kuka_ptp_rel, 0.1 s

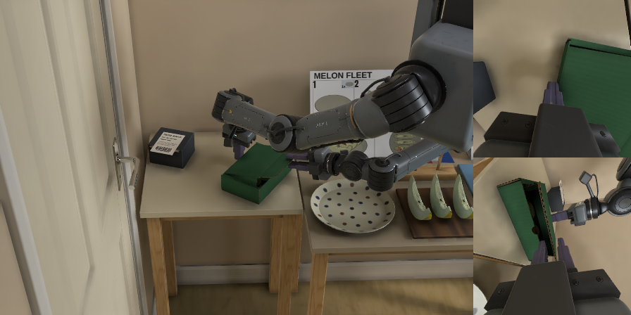R joints -1 5 -67 92 62 -15 -87, 430 34 109, 96 7 -27, 27 2 96, 24. L joints 50 1 -32 39 -65 -57 1, 615 58 62, 10 -13 -99, -99 -9 -9, 0. Torso joints 470. Base. Camera -412 1426 1289, 49 -65 -59, -80 -60 0

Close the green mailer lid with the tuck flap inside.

R: PTP_REL {A1 0.02, A2 0.05, A3 0.05, A4 -0.08, A5 -0.08, A6 0.02, A7 0.13}
L: PTP_REL {A1 -0.03, A2 0.01, A3 0.00, A4 0.05, A5 -0.02, A6 -0.01, A7 0.04}
